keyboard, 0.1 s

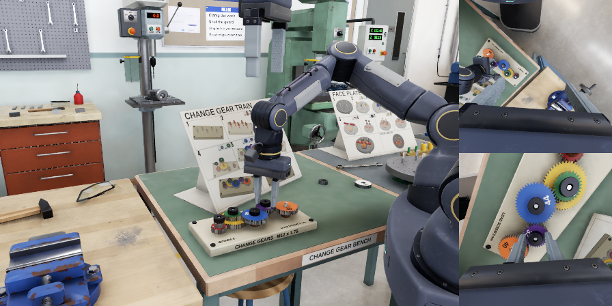R 98 382 846, 0 100 0, -89 0 46, 33. L 61 32 601, 0 100 0, -42 0 -91, 110. Base. Camera 449, 0 29 96, 100 -1 0

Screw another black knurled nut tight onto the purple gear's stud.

R> w1 q5
